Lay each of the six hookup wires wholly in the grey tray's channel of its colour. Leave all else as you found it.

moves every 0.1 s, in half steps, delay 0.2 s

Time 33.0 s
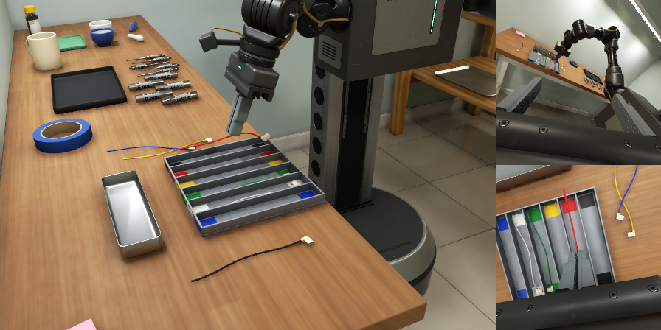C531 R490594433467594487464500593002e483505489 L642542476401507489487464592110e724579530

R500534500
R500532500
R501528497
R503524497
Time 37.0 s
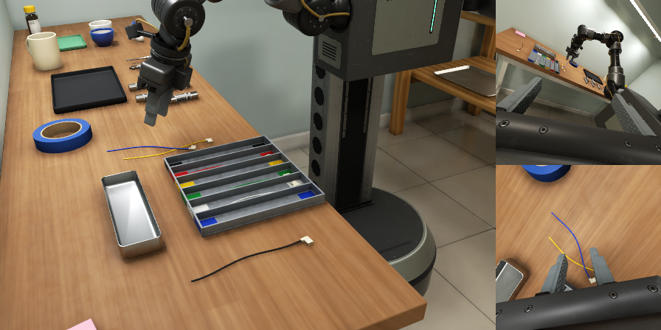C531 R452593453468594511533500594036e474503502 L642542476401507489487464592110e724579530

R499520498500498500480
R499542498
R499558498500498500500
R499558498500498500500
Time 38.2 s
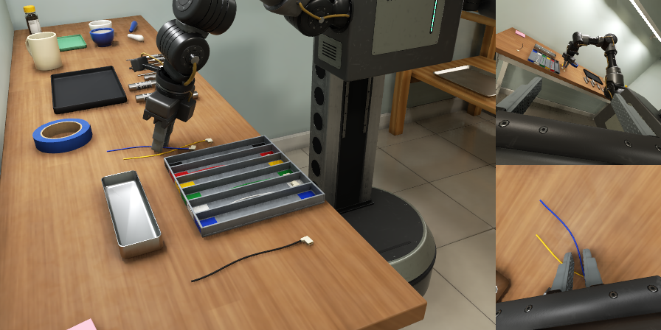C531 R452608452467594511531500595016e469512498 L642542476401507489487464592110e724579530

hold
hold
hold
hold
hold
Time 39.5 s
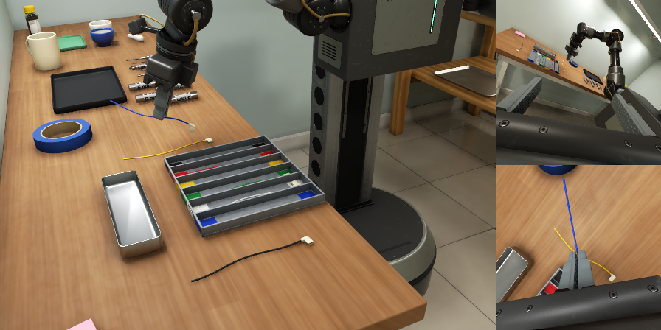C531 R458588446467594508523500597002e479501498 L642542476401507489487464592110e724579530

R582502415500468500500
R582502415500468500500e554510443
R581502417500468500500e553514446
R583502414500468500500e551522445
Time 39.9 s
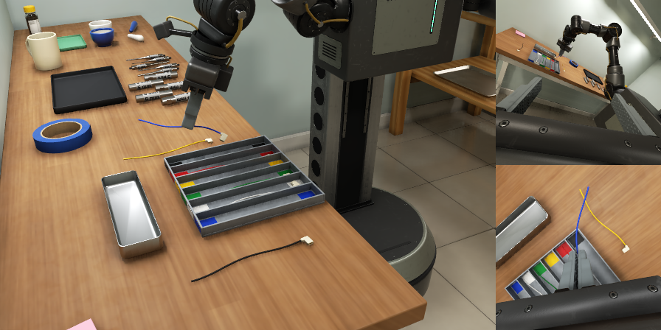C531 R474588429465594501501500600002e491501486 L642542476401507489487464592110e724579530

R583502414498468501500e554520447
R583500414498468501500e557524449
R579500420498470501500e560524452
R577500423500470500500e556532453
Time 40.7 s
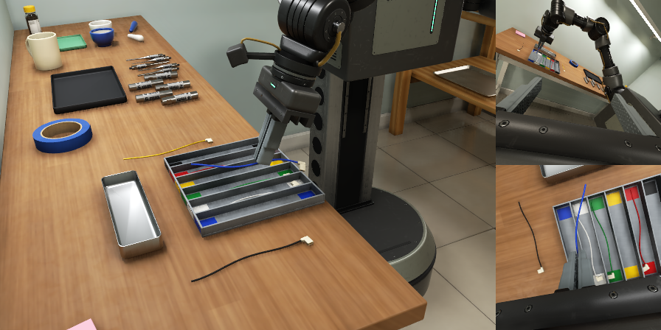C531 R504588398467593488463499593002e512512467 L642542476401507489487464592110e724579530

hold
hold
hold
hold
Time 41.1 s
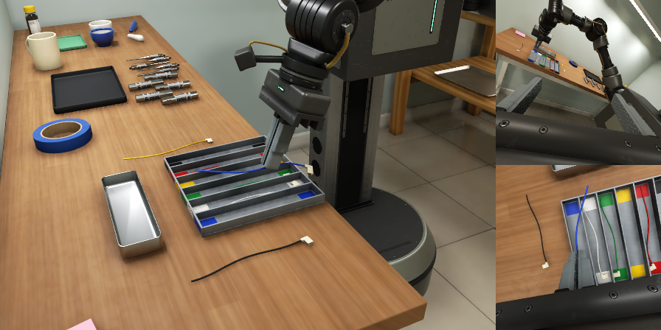C531 R505588398467593486461500592002e512512466 L642542476401507489487464592110e724579530

hold
R500498500
R500500500
R501510497500490500500
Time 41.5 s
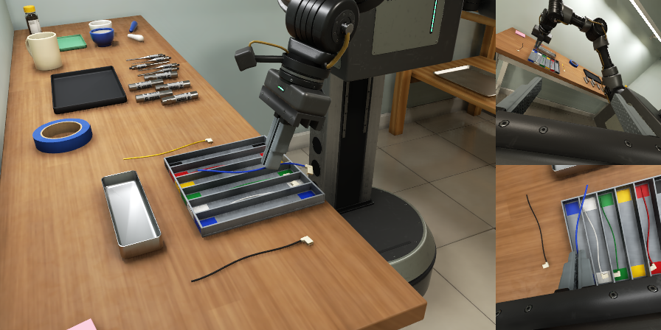C531 R505588398467593486461500592002e512512466 L642542476401507489487464592110e724579530

R503524497500478500500
R503532497500472500500
R503534497500472500500
R503534497500476500500
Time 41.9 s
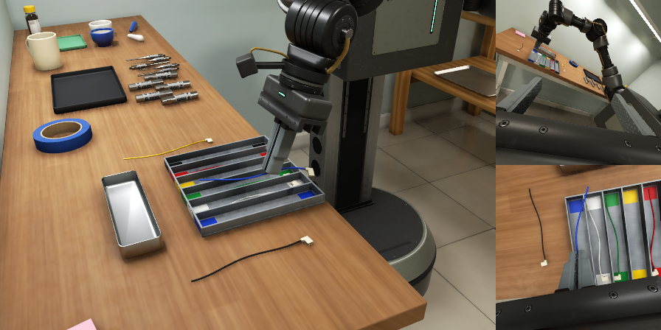C531 R505592397468593482451500587002e509513467 L642542476401507489487464592110e724579530

R502534499499482498500
R501536502499490498500
R499536503
R499534503500504500500
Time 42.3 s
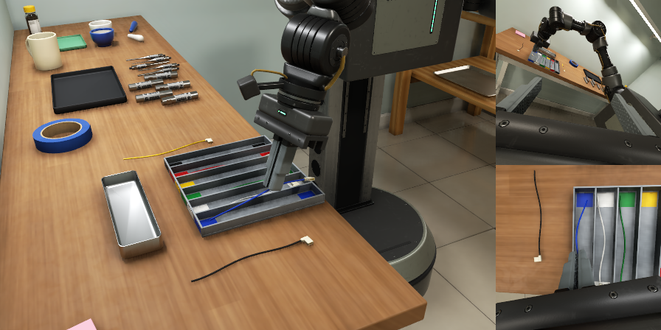C531 R506599397471593478440500580002e505515467 L642542476401507489487464592110e724579530

R499528503500508500500
R499520503500510500500
R499514503500510500506
R499508503500508500500
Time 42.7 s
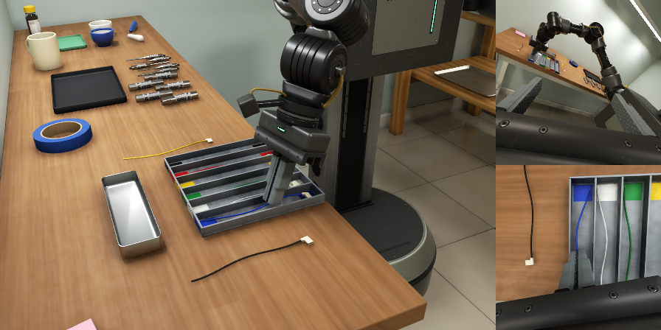C531 R505605397470593480443500582002e504518465 L642542476401507489487464592110e724579530

hold
R500500500
hold
hold
hold
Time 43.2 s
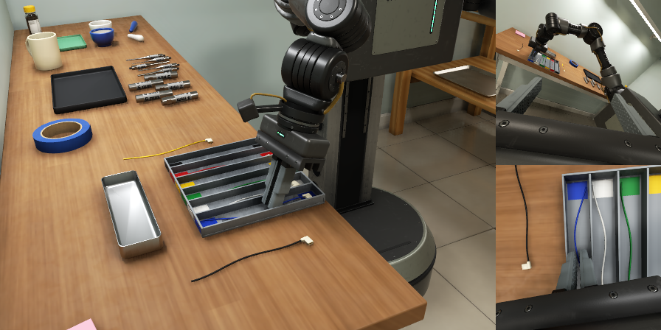C531 R505606397470593481446500584007e505519464 L642542476401507489487464592110e724579530

hold
R500472500
R501444497500498500493
R501424487498492501500
R502424473499482503500
R501448454497474503500
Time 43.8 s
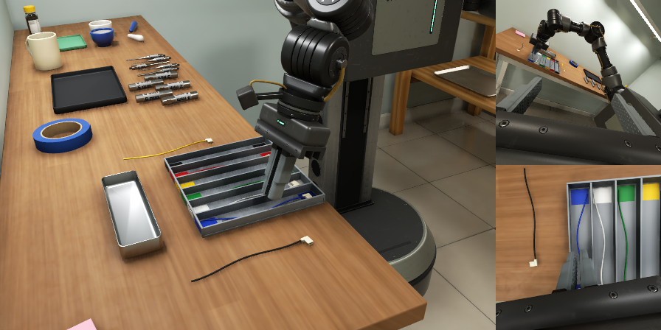C531 R505597396470593480444500583000e507515466 L642542476401507489487464592110e724579530

R501478444495468504500e511512489
R501500439495464504500e501528482
R501506439495464504536e501528482
R502506441495464504500
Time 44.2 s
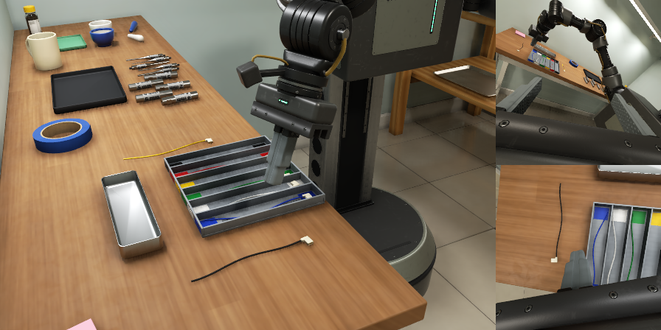C531 R506591386473592472428500569000e509516465 L642542476401507489487464592110e724579530

R502506443495464504500
R502506452497470503500
R502504462496478502500
R501502480496488502500
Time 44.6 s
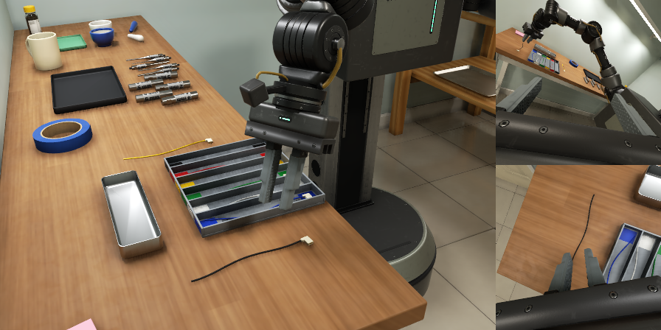C531 R506592375478591464414499550035e512520462 L642542476401507489487464592110e724579530

hold
hold
hold
hold
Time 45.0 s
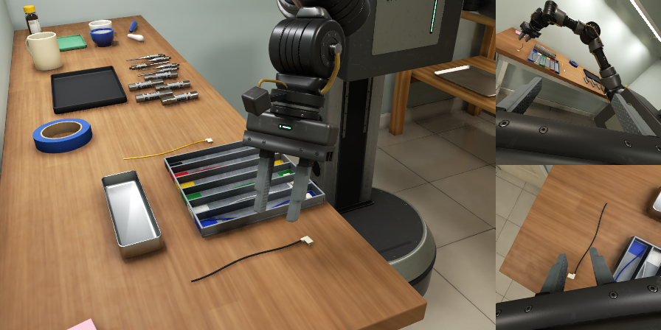C531 R506592372480590462411499546036e512521461 L642542476401507489487464592110e724579530

R497520499503500497488
R495542498507500495500
R493558499507502497500
R495560498506502498500
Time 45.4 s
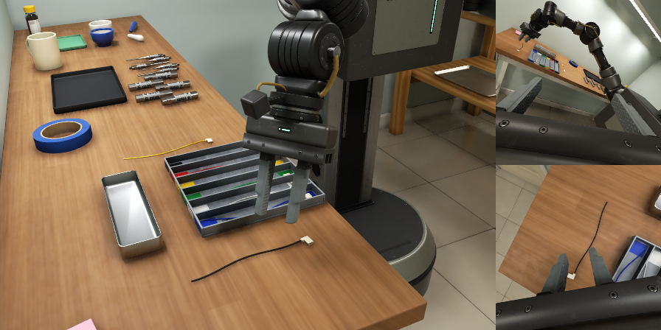C531 R506596372481591463411500546024e512523460 L642542476401507489487464592110e724579530

R497548499
R498534501
R501520502
R501514502
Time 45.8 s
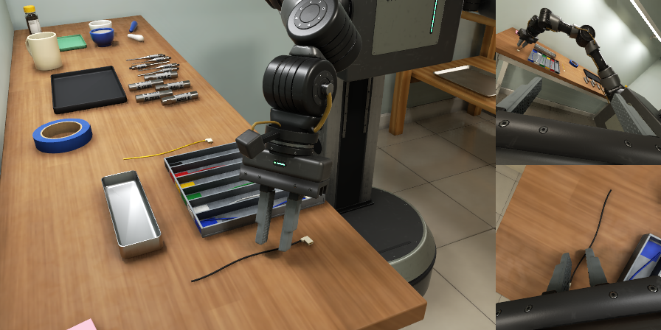C531 R505606372482592466411500547024e511529458 L642542476401507489487464592110e724579530

hold
R500502500
hold
R500502500502500499482
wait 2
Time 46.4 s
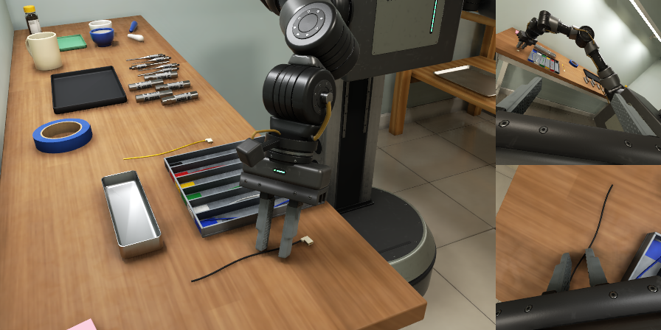C531 R505608372482592466412500547024e511530457 L642542476401507489487464592110e724579530

hold
hold
hold
hold
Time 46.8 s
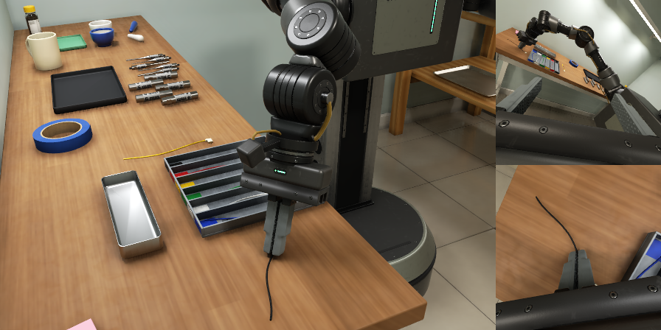C531 R505608372482593466411500547002e511530457 L642542476401507489487464592110e724579530

hold
R498480501
R498454501
R499420503
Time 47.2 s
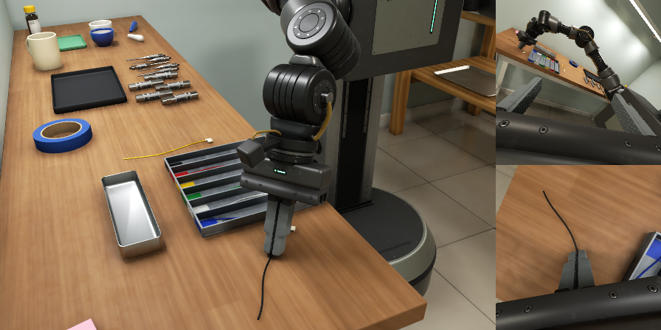C531 R505607372482593467412500547002e511529457 L642542476401507489487464592110e724579530

R497408514500504500500
R492420544500512500500
R484446576500522500500
R474476599502528499500
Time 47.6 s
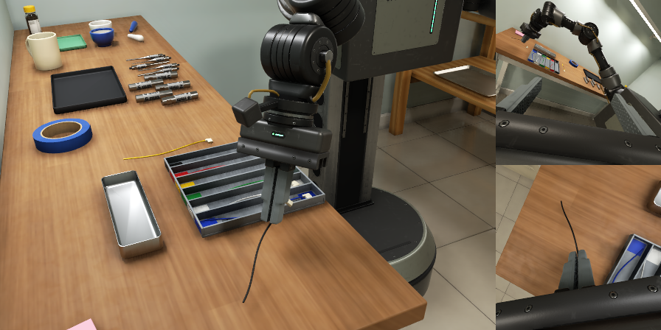C531 R504591375481592467413500550002e512520462 L642542476401507489488464592110e724579530

R472494606502530499500e423468553
R474502610504532498500
R477504611504532498500
R475502614502532499500e440478555
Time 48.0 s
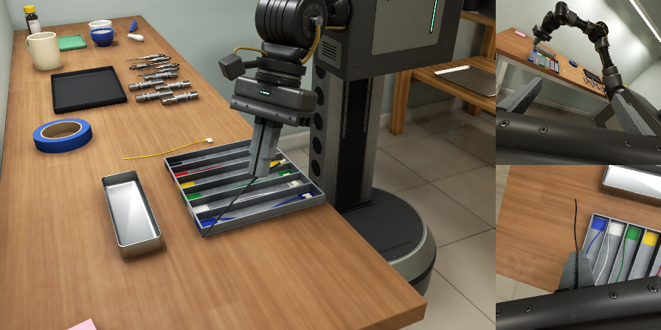C531 R499588396476593472425500566002e497512473 L642542476401507489488464592110e724579530

R475502614502532499500e450474557
R475502612503532497500e464466560
R475504612503532497500e466470559
R476504609504532498500e472468559
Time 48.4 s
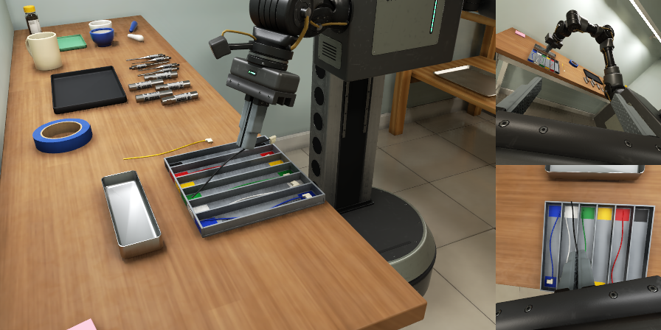C531 R494588418471593478441501581002e486506485 L642542476401507489488464592110e724579530

R478504604504530498500e475476554
R481502586504524498500e485476547
R486502562502518499500e496478536
R492500534502510499500
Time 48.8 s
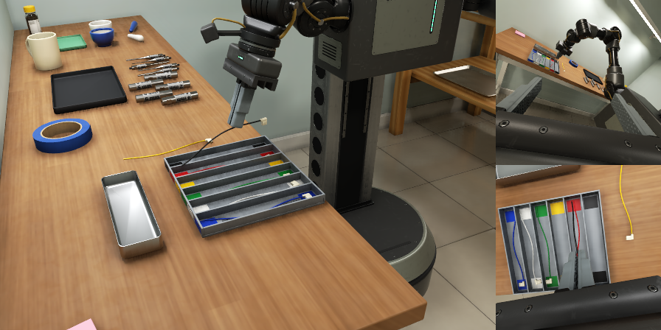C531 R490589438469594485458501591002e480501496 L642542476401507489488464592110e724579530

hold
hold
hold
hold
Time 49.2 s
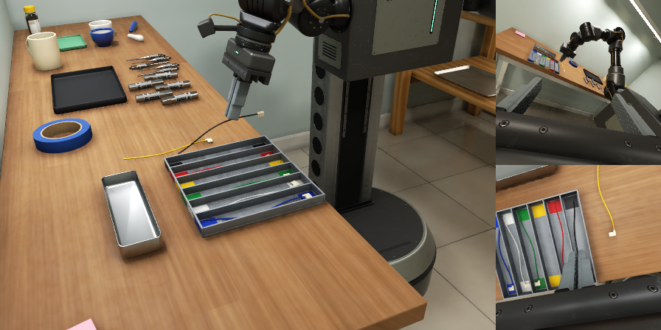C531 R489589442468594487462500592002e480499499 L642542476401507489487464592110e724579530

hold
hold
hold
hold
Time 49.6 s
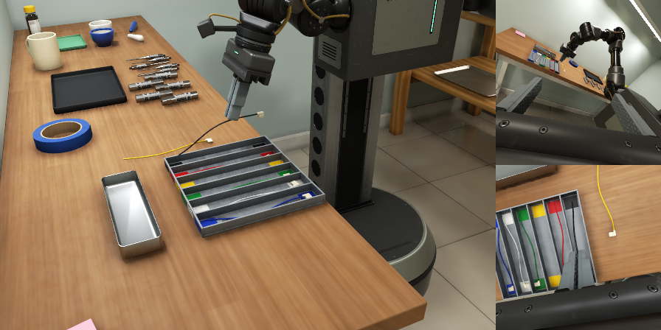C531 R489589442468594487462500592002e480499499 L642542476401507489487464592110e724579530

R501510497500494500500
R501522493500488500500
R500532494
R498536496
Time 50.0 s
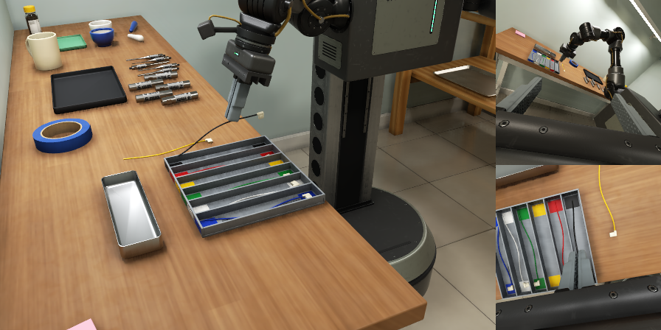C531 R489591442469594486458500591002e480501498 L642542476401507489487464592110e724579530

R500536500
R501536502
R501536502
R500534500
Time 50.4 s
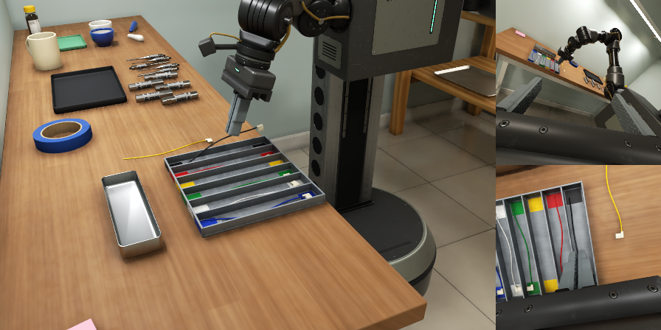C531 R489598441469594485457500590002e478504495 L642542476401507489487464592110e724579530

R499530503
R500526504
R498518505
R499514507500498500506
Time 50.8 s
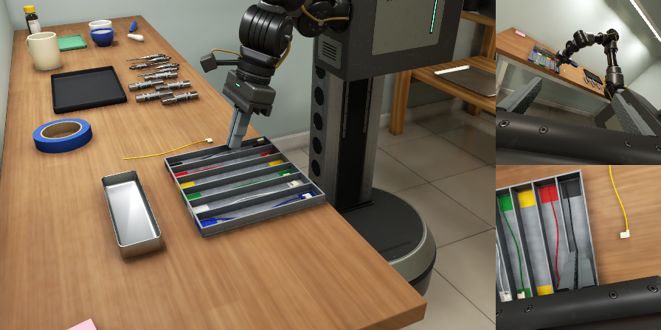C531 R489604442469594485457500590002e477507492 L642542476401507489487464592110e724579530

R498508505
R499504503500500500500
hold
hold
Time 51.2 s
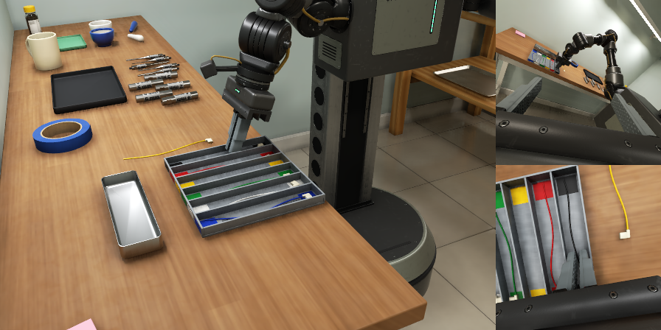C531 R488607442469594485456500590007e476509492 L642542476401507489487464592110e724579530

hold
hold
R500474500
R498450501500500500493
